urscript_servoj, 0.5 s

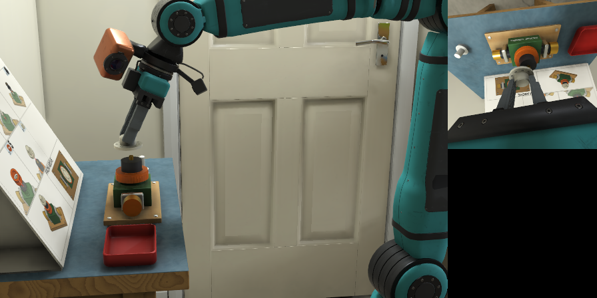R joints -24 -9 106 0 58 0, 610 240 1012, 39 17 -90, -40 91 0, 28. Camera 245 1360 1344, 16 -94 -30, -99 -16 0
servoj([-0.4115, -0.1576, 1.8446, 0.0017, 1.0084, -0.0053])
rq_move(189)

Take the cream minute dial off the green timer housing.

servoj([-0.2281, -0.1106, 1.8780, 0.0182, 0.9235, -0.0424])
rq_move(255)
